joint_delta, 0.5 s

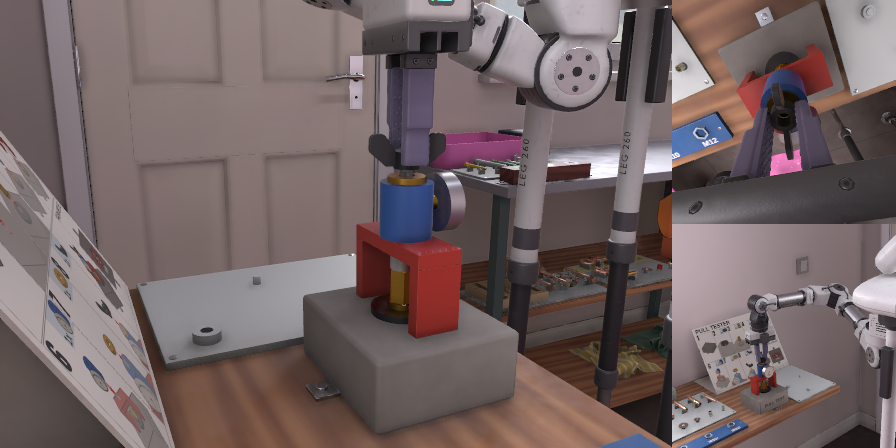R joints 28 111 -81 104 -68 93 93, 656 221 194, 0 0 -100, -25 -97 0, 21. Torso joints 559. Camera 934 616 256, -46 -85 -25, -88 47 0

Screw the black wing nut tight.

R499500498497502503499551
